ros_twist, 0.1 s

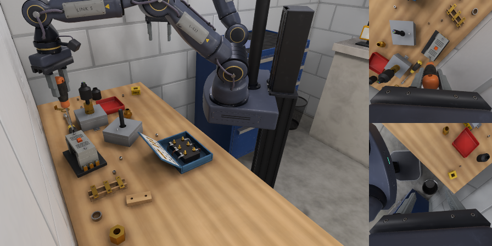R 401 -40 1143, 0 0 -100, 100 5 0, 76. L 567 477 1098, 0 0 -100, 16 99 0, 33. Base. Camera 51 1092 1425, 17 -83 -53, -98 -20 0

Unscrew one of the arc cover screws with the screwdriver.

right_twist: {linear: {x: 0.000, y: 0.000, z: 0.000}, angular: {x: 0.00, y: 0.00, z: 0.00}}
right_gripper: {position: 0.076}
left_twist: {linear: {x: -0.005, y: 0.003, z: 0.000}, angular: {x: 0.00, y: 0.00, z: 1.99}}
left_gripper: {position: 0.000}
cmd_vel: {linear: {x: 0.000, y: 0.000}, angular: {z: 0.00}}
